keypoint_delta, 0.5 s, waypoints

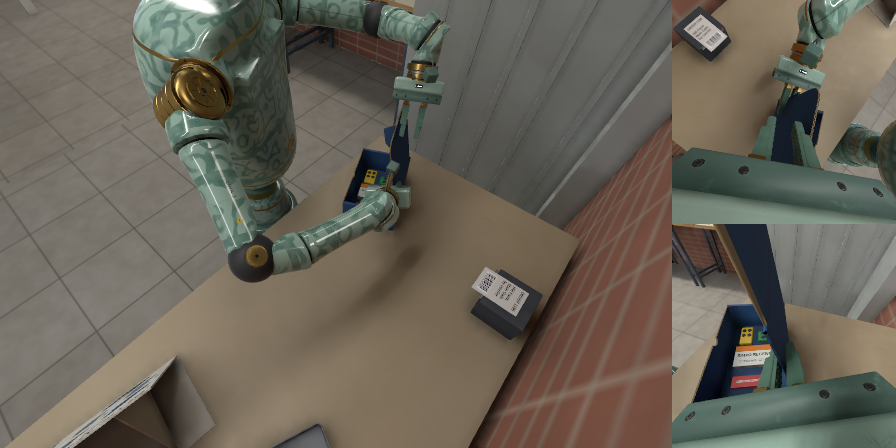R 152 682 618, 33 49 81, 94 -22 -26, 8. L 171 531 658, -13 87 -47, -97 -1 25, 24. Base. Camera 836, -2 81 58, 100 2 0

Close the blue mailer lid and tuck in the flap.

R500501500507498498492502502 L469512485480520553536521534 B500500500
